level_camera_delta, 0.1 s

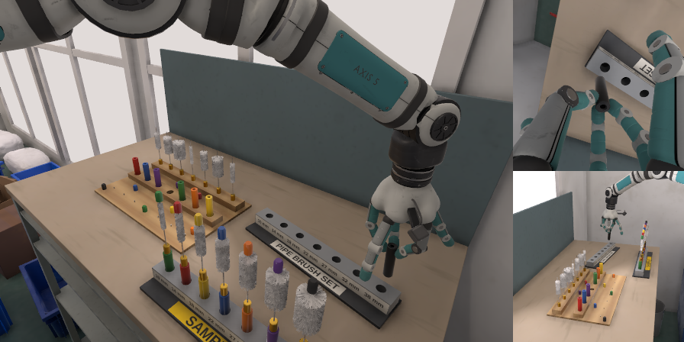R 266 385 432, 8 100 3, -37 0 93, 9, tips 0 -13 146, 89 -29 145, 11 12 147, -6 7 145, -97 -31 142. Base. Camera 517, 1 47 88, 100 -2 0

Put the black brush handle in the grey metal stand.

R497496493497501508491t501514492i501500500m488484488r505498498l497499498 B500500500
